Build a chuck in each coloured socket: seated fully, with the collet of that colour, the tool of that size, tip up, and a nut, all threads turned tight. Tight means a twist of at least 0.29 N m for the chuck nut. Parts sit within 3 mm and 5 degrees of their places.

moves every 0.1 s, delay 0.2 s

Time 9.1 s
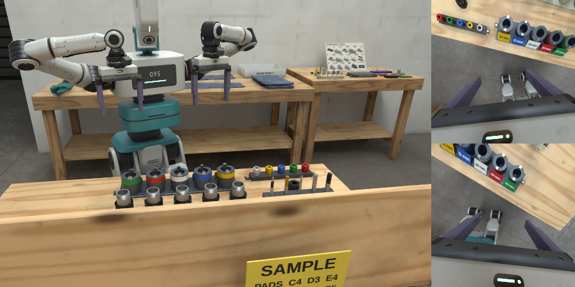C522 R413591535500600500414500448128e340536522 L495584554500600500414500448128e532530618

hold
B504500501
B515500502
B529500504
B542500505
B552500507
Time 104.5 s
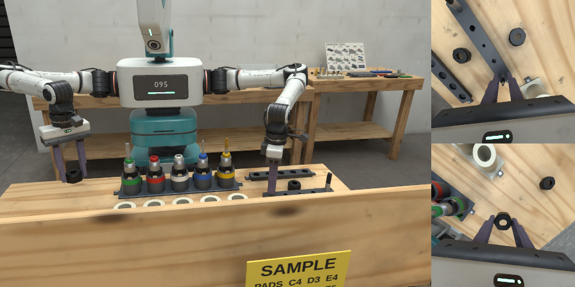C522 R391621465500600500425500434050e330552508 L547639479500600500476500403024e574557548

L500500500500500500476
hold
hold
hold
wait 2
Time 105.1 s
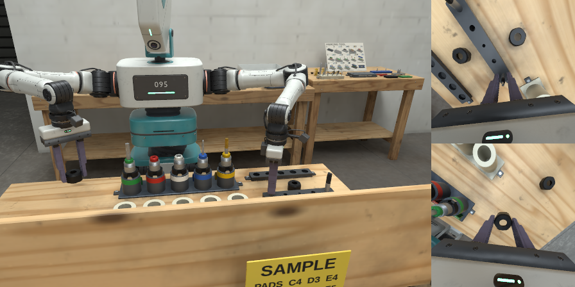C522 R391621465500600500425500434050e330552508 L547639479500600500476500403010e574557548

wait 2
L500493500
L500485500
L500478500e499490502
L498473500
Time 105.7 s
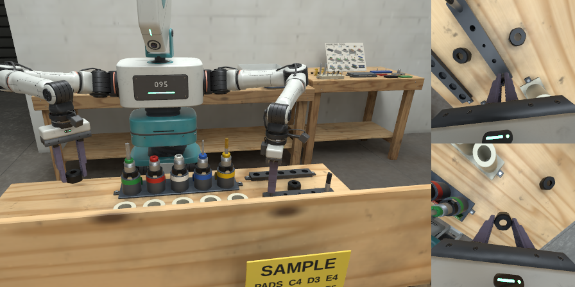C522 R391621465500600500425500434050e330552508 L547637479500600500476500403009e575556548

L490466502500498500500
L479462504500497500500
L466470507501497500500
L455481509501496500500
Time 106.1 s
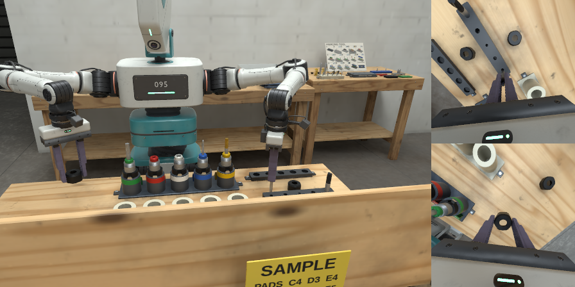C522 R391621465500600500425500434050e330552508 L544624480500600499478499403009e574551549

L450487509500496500500e488484486
L449488510500497501500e486483485
L450488510500497501500e484484483
L450488510500496501500
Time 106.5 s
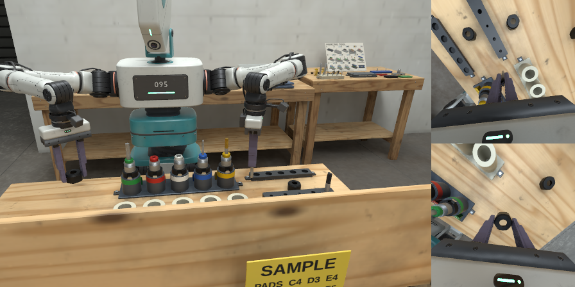C522 R391621465500600500425500434050e330552508 L525615483501600500483500401009e568544543

L450487509500496501500
L450487509500497500500
L449488510500497500500
L449488510500496501500e470482481
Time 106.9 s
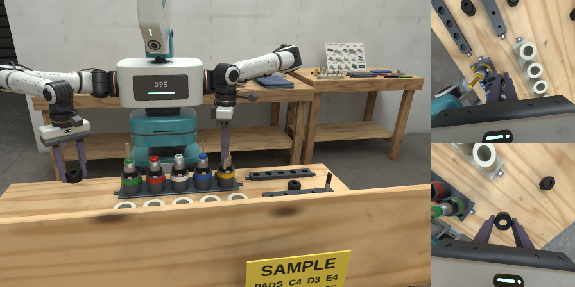C522 R391621465500600500425500434050e330552508 L502610488500600500488500401009e559537533

L450488509500496501500e468481483
L450488509500497501500e466483483
L450491510500497501500e464486483
L450494510500497501500e461488484
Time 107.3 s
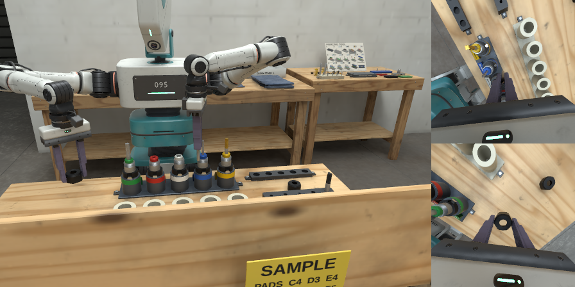C522 R391621465500600500425500434050e330552508 L480604492501600500494500400009e544529525

L450497509500496501500e459490486
L451499509500497501500e459492488
L460500508500498501500
L471500506500498501500
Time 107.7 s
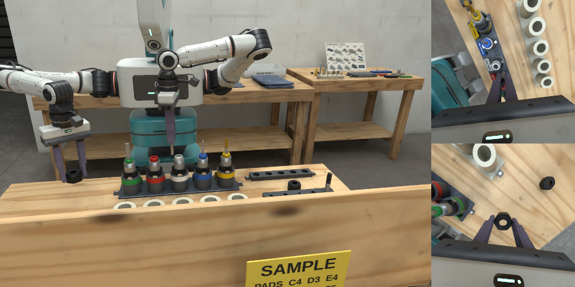C522 R391621465500600500425500434050e330552508 L458602496501600500499500400009e526524519

L485500503
hold
hold
hold
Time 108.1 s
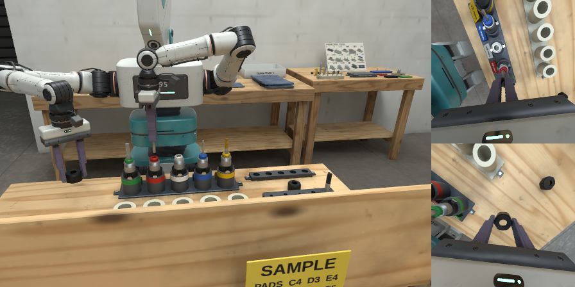C522 R391621465500600500425500434050e330552508 L447602498500600500501500400009e519523517

L500504499
L500508498
L500508499
L500505500
